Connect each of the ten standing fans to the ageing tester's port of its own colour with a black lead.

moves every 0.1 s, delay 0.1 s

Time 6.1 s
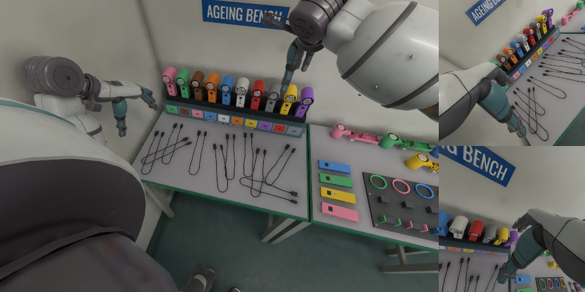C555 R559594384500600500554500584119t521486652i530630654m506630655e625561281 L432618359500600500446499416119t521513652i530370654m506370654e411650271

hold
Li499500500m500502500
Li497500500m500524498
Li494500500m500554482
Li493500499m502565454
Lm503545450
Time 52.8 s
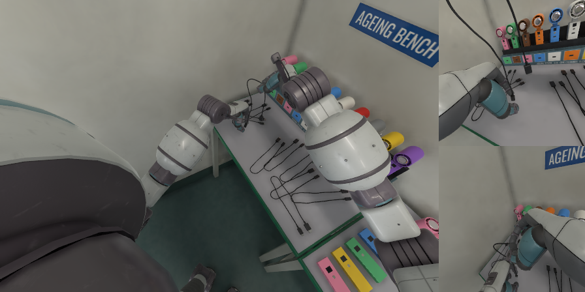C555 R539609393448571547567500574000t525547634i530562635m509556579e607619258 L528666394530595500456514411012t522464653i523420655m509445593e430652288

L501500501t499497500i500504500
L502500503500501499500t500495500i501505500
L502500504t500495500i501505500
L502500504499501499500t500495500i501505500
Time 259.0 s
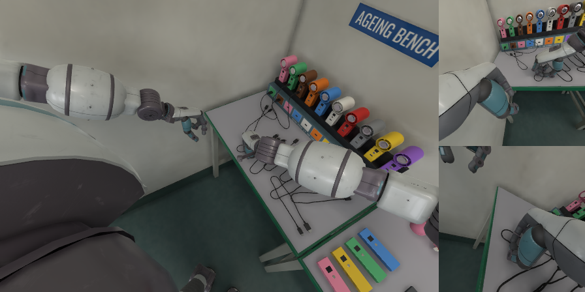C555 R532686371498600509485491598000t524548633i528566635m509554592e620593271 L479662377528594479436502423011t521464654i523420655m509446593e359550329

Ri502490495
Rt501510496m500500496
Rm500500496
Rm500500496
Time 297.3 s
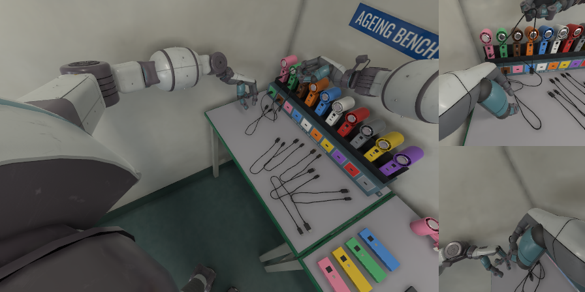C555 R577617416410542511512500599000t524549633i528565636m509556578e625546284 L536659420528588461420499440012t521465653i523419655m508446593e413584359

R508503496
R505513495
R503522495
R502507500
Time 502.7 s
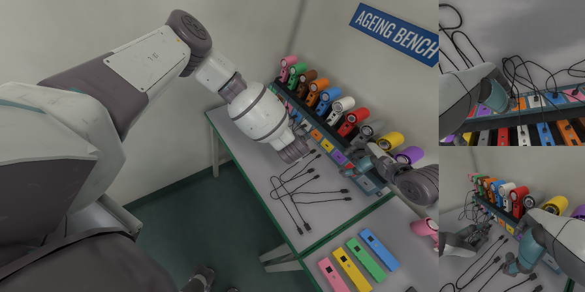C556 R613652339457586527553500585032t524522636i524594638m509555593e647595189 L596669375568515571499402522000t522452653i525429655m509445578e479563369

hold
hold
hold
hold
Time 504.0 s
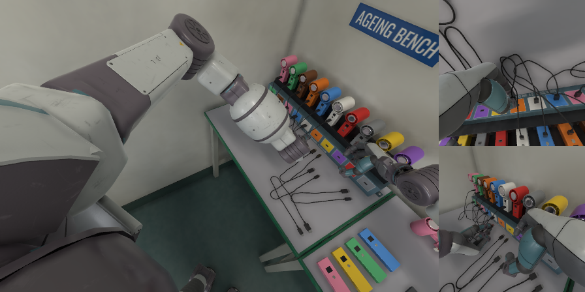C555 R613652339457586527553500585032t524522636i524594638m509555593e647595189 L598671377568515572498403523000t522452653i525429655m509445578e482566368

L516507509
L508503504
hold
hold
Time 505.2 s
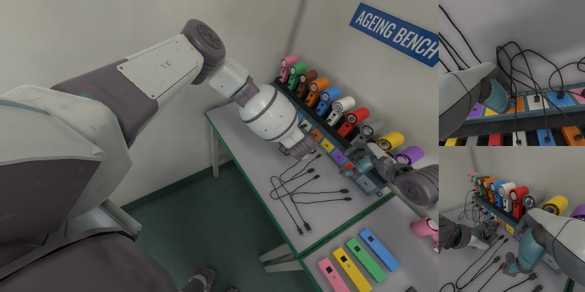C555 R613652339457586527553500585032t524522636i524594638m509555593e647595189 L604673380567518572499403525000t522452653i525429655m509445578e487565367

hold
L502500502
L503500502
hold
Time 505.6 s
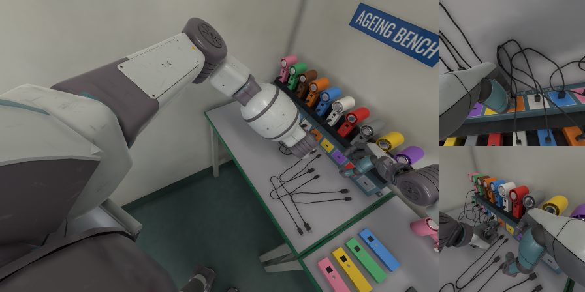C555 R613652339457586527553500585032t524522636i524594638m509555593e647595189 L605673381568519571500403526000t522452653i525429655m509445578e487565367

L503500501
L503500501
L503499502
L503499502
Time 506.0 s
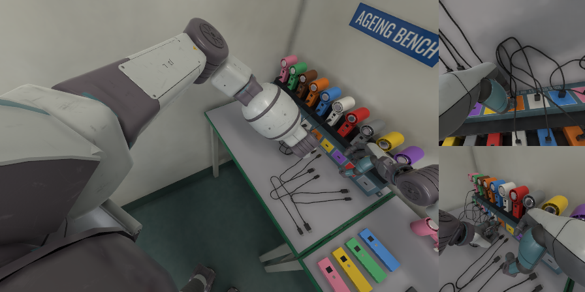C555 R613652339457586527553500585032t524522636i524594638m509555593e647595189 L606673381568519571500403526000t522452653i525429655m509445578e488565367

L504500502
hold
L503500502
hold
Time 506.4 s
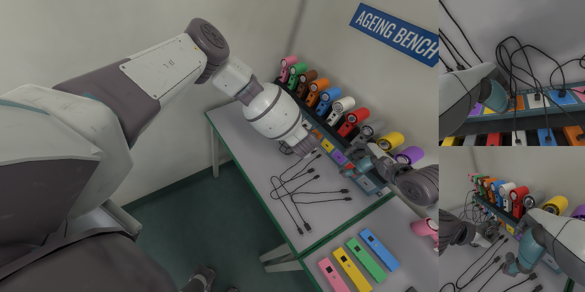C555 R613652339457586527553500585032t524522636i524594638m509555593e647595189 L607673382568519571500403526000t522452653i525429655m509445578e489565367

hold
L503500502503500501500t502477491i503523491m500500501
L503500502504500502500t503473489i504527489
L504500502499500499500i504527488
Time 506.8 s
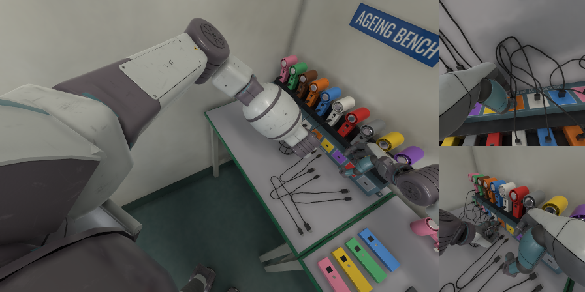C555 R613652339457586527553500585032t524522636i524594638m509555593e647595189 L607673382567518572501403524000t521452653i525429655m509445579e490565366

L504500503494500496500t504473488
L503500503498500499500m500500499
R500501501 L503501503505501503500
L504501502502500501500
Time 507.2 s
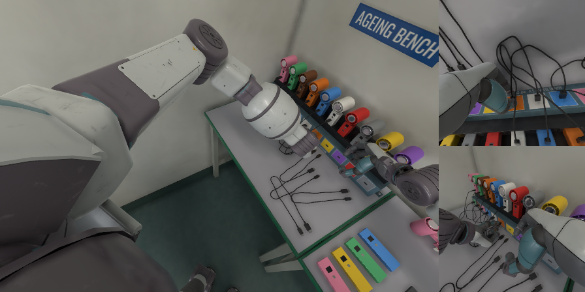C555 R613652339457586527553500585032t524522636i524594638m509555593e648595189 L607673382567519571500403526000t522451652i527430655m509445579e490565366

L504501503495499497500
L504500504498500499500
L504501504505501502500
L505501503502501501500
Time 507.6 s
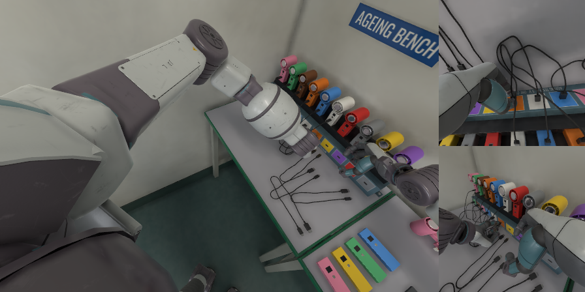C555 R613652339457586527553500585032t524522636i524594638m509555593e647596189 L607674382567519571500403526000t522451652i527430655m509445578e490566366

L505500503496500497500
L504500504499500499500e502497500
L504501504506501503500
L505500503504501502500
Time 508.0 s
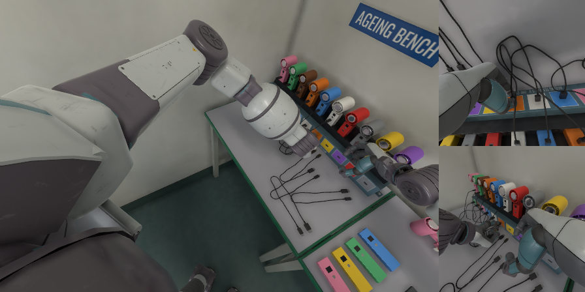C555 R613652339457586527553500585032t524522636i524594638m509555593e648596189 L607674382568519571499403526000t522451652i527429655m509445578e490565366

L505500503499499499500
L505499503497499498500
L504500504
L504500504
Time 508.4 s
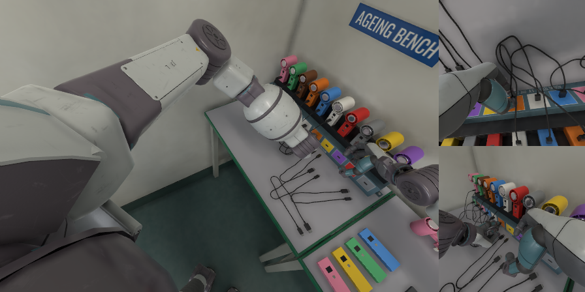C555 R613652339457586527553500585032t524522636i524594638m509555593e647596189 L607674382567518572499403526000t522451652i527429655m509445578e489565366

hold
Lt504470487i503531485
L505501504503501502500t505467485i504534482
L505501504505501503500t505466484i505535482
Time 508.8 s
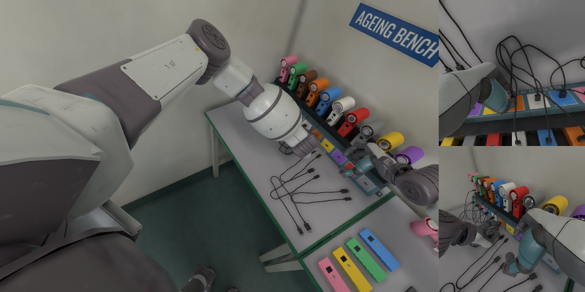C555 R613652339457586527553500585032t524522636i524594638m509555593e647596189 L607674382567518572499403525000t522451652i526430655m509445578e490565366

L506500504499500499500
L505499504492499495500
L505500504497500498500
L505501503506501503500
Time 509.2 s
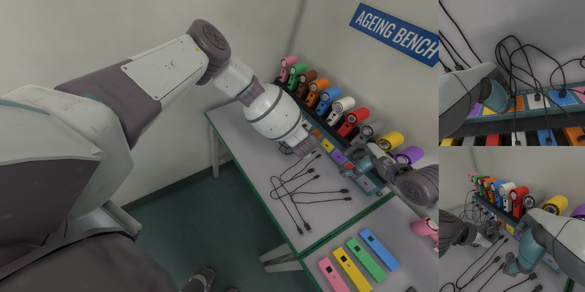C555 R613652339457586527553500585032t524522636i524594638m509555593e647595189 L607674382567520571498404528000t521451652i524430654m509445578e488566367

L506500502502501501500
R502501500500500500500 L506499504494500497500
L506500505498500499500
L506501504507501503500
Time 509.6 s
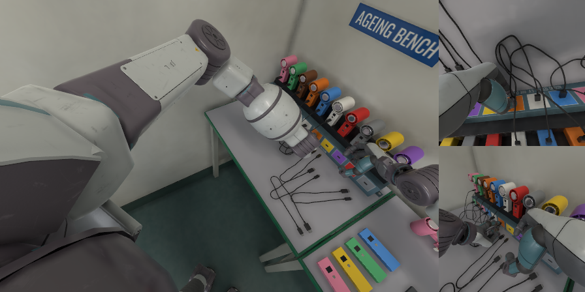C555 R613652339457586527553500585032t524522636i524594638m509555593e647596189 L607674383567520571498404529000t521451652i524430654m509445578e488566367

L507501503502500501500
L507500504494499497500
L507499505498500499500
L507501505506502503500
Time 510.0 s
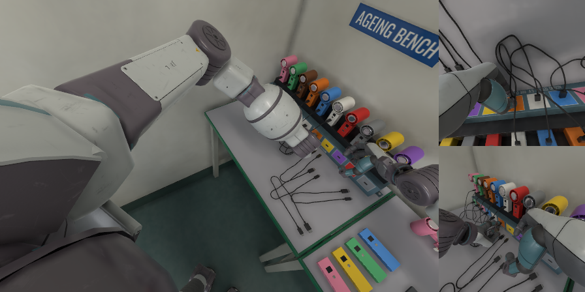C555 R613652339457586527553500585032t524522636i524594638m509555593e647596189 L607674383567520572498404528000t522451652i524430654m509445578e489566367

L508501504502501501500
L508500505494499497500
L507500506498500499500
L507501506506501503500
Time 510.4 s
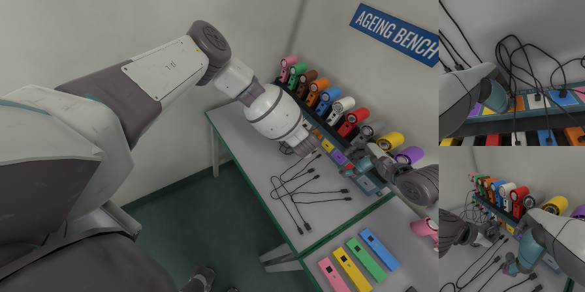C555 R613651339457586527553500585032t524522636i524594638m509555593e647596189 L608674383567520572498404528000t522451652i524430654m509445578e489566367

L508501505502501501500
L507500504494500497500
L506500504498500499500e502497499
L506501504506501503500e514497495
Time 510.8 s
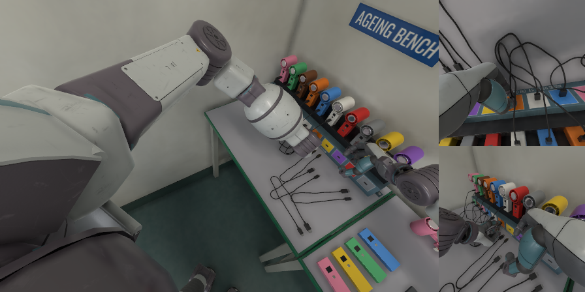C555 R613652339457586527553500585032t524522636i524594638m509555593e647596189 L608674383567520571498404528000t521451652i524430654m509445578e490566366

L507501504502500501500
L507500504494499496500
L506500505498500499500
L507501505506502503500
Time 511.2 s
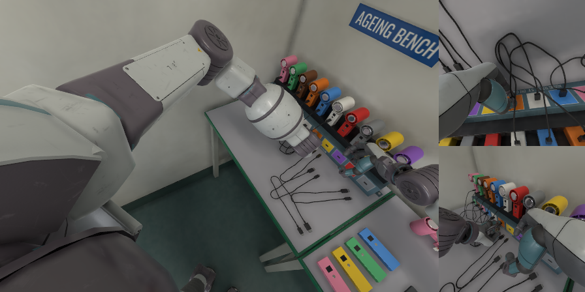C555 R613652339457586527553500585032t524522636i524594638m509555593e647596189 L608674383567519572498404528000t521451652i524430654m509445578e490566366

L507501505502501501500
L508500505494499497500
L508500505498500499500
L508501505506501503500
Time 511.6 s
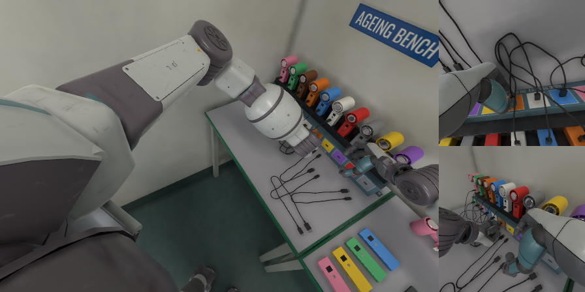C555 R613652339457586527553500585032t524522636i524594638m509555593e647596189 L609674383567520572498404528000t521451652i524430654m509445578e490566366

L508501505502501501500
L509500506494500497500
L508500506498500499500
L508501506507501503500
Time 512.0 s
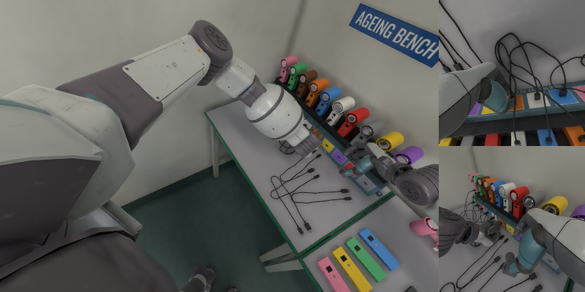C555 R613652339457586527553500585032t524522636i524594638m509555593e647596189 L609674383567520571498404528000t521451652i524430654m509445578e490566367

L509501505506501502500
L509501505499500499500
L508500506496500498500
L508500506
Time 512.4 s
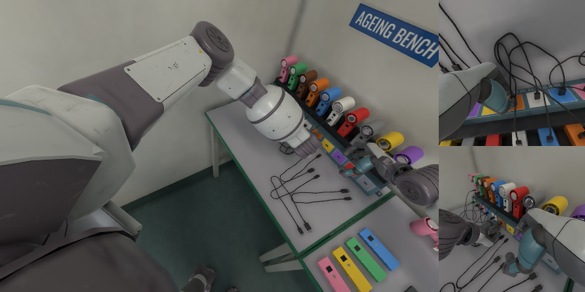C555 R613652339457586527553500585032t524522636i524594638m509555593e647596190 L609674383567518572500403524000t522451652i524430654m509445578e491566366

hold
hold
L506501504
L504501503
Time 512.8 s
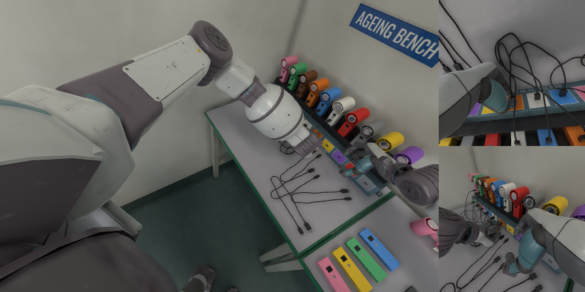C555 R613652339457586527553500585032t524522636i524594638m509555593e648596189 L609674383567519572500403525000t522451652i524430654m509445578e491566366

L502501501
L500501500
L499501499
L498501499
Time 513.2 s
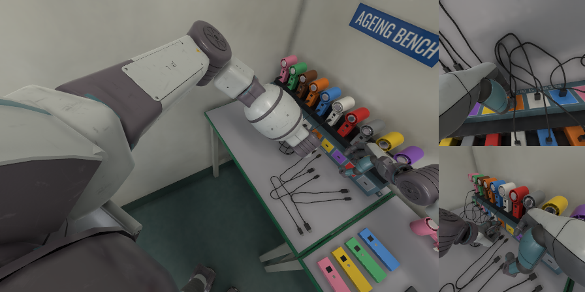C555 R613652339457586527553500585032t524522636i524594638m509555593e647596189 L608674383567518571500403525000t522451652i524430654m509445578e489566366

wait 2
L499500499t504470487i506529486
L500500500t503479492i504521492
Lt501493498i501507498
Lt501500500i499500500
L500501500t500501500i499500500
Li500500499
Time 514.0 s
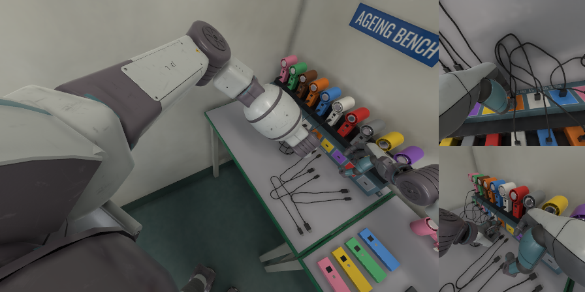C555 R613652339457586527553500585032t524522636i524594638m509555593e647596189 L608674383568518571500403525000t521454653i524428655m509445578e489566366

Lt500500499i500500499
Lt501502499i500497499
Lt500508500i499492500m500501503
Lt501511500i499491500m500501505
